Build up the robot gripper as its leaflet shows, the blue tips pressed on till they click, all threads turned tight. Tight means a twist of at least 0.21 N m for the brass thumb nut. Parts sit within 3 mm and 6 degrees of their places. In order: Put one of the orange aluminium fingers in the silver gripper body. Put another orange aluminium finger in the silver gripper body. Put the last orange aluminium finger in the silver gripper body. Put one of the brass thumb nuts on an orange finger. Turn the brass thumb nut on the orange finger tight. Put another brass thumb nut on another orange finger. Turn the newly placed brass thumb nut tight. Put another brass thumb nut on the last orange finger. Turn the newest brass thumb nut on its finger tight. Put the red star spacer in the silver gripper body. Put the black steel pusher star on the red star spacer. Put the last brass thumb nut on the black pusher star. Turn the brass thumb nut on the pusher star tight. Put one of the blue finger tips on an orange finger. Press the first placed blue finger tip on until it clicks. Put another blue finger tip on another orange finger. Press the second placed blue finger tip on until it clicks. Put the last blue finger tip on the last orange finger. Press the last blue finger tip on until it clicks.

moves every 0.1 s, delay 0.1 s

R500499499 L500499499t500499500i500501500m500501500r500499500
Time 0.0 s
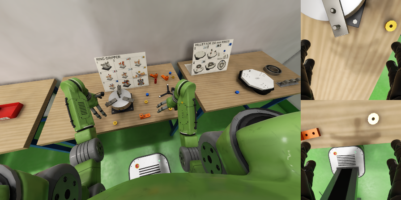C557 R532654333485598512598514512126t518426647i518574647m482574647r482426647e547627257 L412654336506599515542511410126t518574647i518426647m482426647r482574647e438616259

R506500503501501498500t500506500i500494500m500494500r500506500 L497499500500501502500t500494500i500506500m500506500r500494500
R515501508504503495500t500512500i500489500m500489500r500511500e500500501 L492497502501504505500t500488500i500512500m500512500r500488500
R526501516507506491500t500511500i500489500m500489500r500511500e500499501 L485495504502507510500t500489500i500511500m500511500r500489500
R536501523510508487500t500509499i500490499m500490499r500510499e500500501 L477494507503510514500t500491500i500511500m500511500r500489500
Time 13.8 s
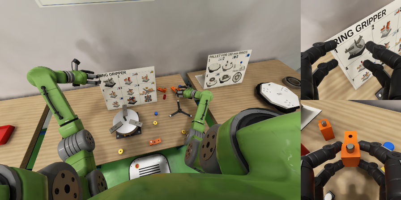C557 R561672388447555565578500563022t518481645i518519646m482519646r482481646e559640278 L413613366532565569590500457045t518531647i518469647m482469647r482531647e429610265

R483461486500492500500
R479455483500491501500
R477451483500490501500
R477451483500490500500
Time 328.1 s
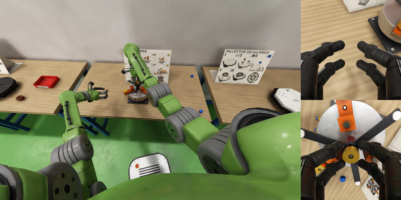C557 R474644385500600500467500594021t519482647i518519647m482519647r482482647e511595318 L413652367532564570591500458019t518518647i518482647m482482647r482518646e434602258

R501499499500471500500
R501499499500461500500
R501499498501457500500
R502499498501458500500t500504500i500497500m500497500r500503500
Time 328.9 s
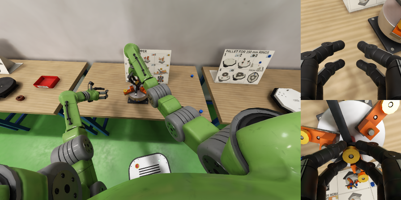C557 R474644385500600500405500532011t519487647i518514647m482515647r482487647e511597318 L413652367532564570591500458019t518518647i518482647m482482647r482518646e434602258

R501499498t500510495i500486494m500486494r500515493
Rt500516492i500478489m500478489r500522488
Rt500516492i500478489m500477488r500522488
Rt499514493i500479489m500477488r500522488
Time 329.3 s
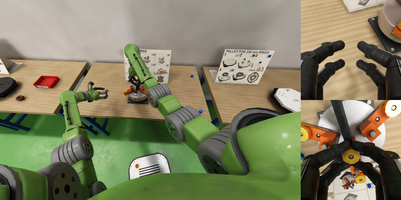C557 R474644385500600500404500528000t519493645i518508644m482509645r482493645e511597318 L413652367532564570591500458019t518518647i518482647m482482647r482518646e434602257

Rt499510495i500481490m500479489r500521489
R502498498500504500500t499506497i500484492m500484492r500518491
R502498498500521500500t498505498i500486493m500487493r500515493
R502498498500540500500t498504499i500488495m500489495r500513495e500498500
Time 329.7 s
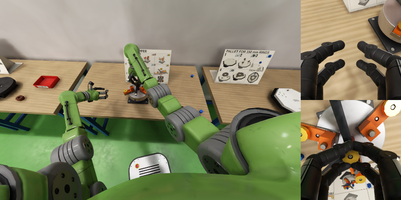C557 R474644385500600500405500530000t520498643i518507645m482506644r482494644e511597318 L413652366532564570591500458019t518518647i518482647m482482647r482518646e434602257

R502498498500550500500t498502500i500491496m500491496r500511496
R502498498500552500500t498500500i500493497m500493497r500509497
R502498497500552500500t498498501i500495498m500495498r500506498
R502498497500548500500t498497501i500497499m500497499r500504498e500496499
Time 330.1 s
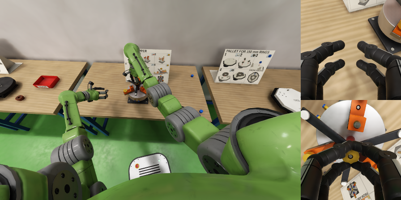C557 R474644385500600500444500583000t520498644i518506645m482507645r482493645e511595318 L413652366532564570591500458019t518518647i518482647m482482647r482518646e434602257

R501499498500530500500t498496501i500498499m500497499r500502499
R501499498500511500500t499496502i500499500m500498500r500501500
Rt499496502i500501500m500499500r500501500
Rt499496502r500501500
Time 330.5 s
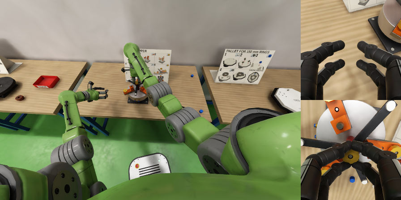C557 R474644385500600499487501599000t520496644i518507645m482508646r482493646e511594318 L413651366532564570591500458019t518518647i518482647m482482647r482518646e434602257

R502499498501498501500m500499500r500500499
R501499498501494501500t499495501i500502500m500502500r500497500
R501499498500490500500t499491502i500507501m500506501r500493501
R501498498500487500500t499489502i500509501m500509501r500490501
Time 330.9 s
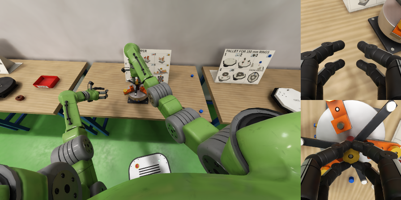C557 R474644385499600500483500599000t520494645i518508646m482508646r482492646e511595318 L413651366532564570591500458019t518518647i518482647m482482647r482518646e434602257

R501497498500487500500t499491501i500509501m500508501r500491501
R501498498500492500500i500506500m500506500r500493500
Ri500502500m500502500r500497500
Rr500499500
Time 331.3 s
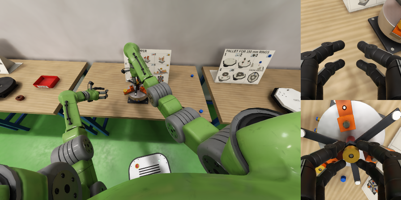C557 R474643385500600500467500595019t519482647i518518647m482517647r482482647e511595318 L413651367532564570591500458019t518518647i518482647m482482647r482518646e434602258

R502499499r500501500
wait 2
R501499498500492500500
R501499498500482500500
R501499499500470500500
